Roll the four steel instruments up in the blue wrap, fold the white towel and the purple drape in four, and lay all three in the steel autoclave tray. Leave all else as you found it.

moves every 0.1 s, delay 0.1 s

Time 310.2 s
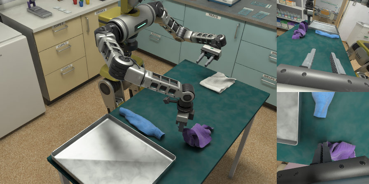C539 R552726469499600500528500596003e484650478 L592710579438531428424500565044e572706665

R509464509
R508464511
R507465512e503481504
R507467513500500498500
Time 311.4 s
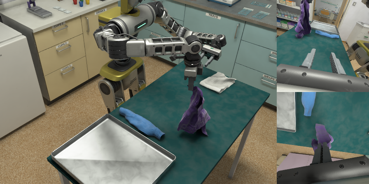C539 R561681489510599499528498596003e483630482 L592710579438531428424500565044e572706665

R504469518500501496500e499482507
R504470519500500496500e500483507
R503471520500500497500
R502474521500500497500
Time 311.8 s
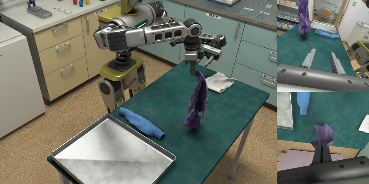C539 R562668498516599499529496596003e483623485 L592710579438531428424500565044e572706665

R501476522500500496500
R500478522500500496500
R499479523501501496500
R499480524501501497500
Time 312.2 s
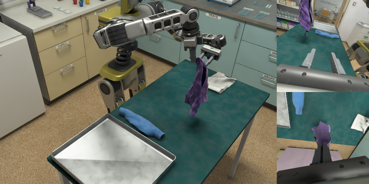C539 R562658508522598499529494595003e483619487 L592710579438531428424500565044e572706665

R499479524500500497500
R499479523500500496500
R499479524501501496500
R499480524501501497500
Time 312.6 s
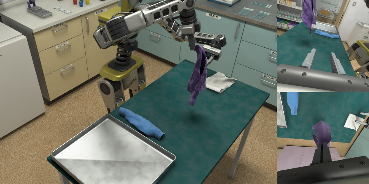C539 R562648518527596499530492595003e483614491 L592710579438531428424500565044e572706665

R499480524500500497500
R499479524500500496500
R499479523501500496500
R500480523501500496500e500486513
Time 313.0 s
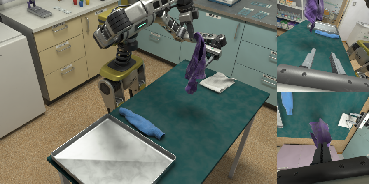C539 R562639529533595500529490595003e484609495 L592710579438531428424500565044e572706665

R500481522501501497500e500486513
R499488514500501498500
hold
hold
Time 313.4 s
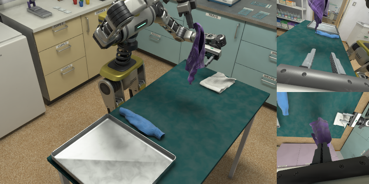C539 R562634535536593499530489595003e484605499 L592710579438531428424500565044e572706665

hold
hold
hold
hold
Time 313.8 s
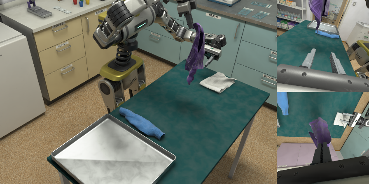C539 R562634535536593500530489595003e484605498 L592710579438531428424500565044e572706665

hold
hold
hold
hold
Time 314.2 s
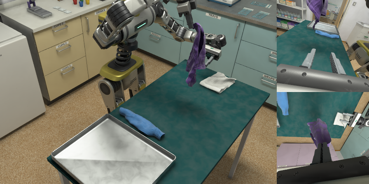C539 R562634535536593500530489595003e484605498 L592710579438531428424500565044e572706665

hold
hold
hold
hold
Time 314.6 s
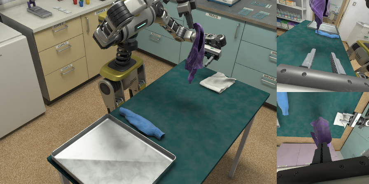C539 R562634535536593500530489595003e484605498 L592710579438531428424500565044e572706665

hold
hold
hold
hold
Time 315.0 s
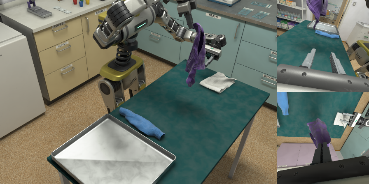C539 R562634535536593500530489595003e484605498 L592710579438531428424500565044e572706665

hold
hold
hold
hold
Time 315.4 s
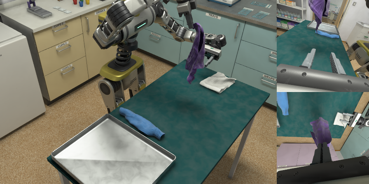C539 R562634535536593500530489595003e484605498 L592710579438531428424500565044e572706665

hold
hold
hold
hold
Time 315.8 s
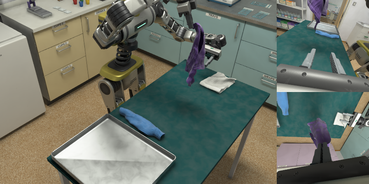C539 R562634535536593500530489595003e484605498 L592710579438531428424500565044e572706665

hold
hold
hold
hold
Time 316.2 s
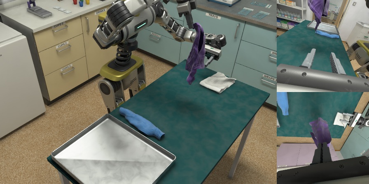C539 R562634535536593500530489595003e484605498 L592710579438531428424500565044e572706665

hold
hold
hold
hold
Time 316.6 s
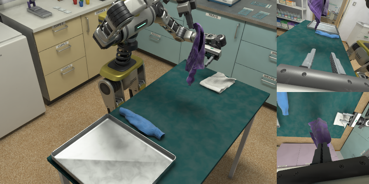C539 R562634535536593500530489595003e484605498 L592710579438531428424500565044e572706665

hold
hold
hold
hold
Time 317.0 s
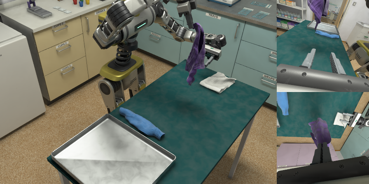C539 R562634535536593500530489595003e484605498 L592710579438531428424500565044e572706665

hold
hold
hold
hold
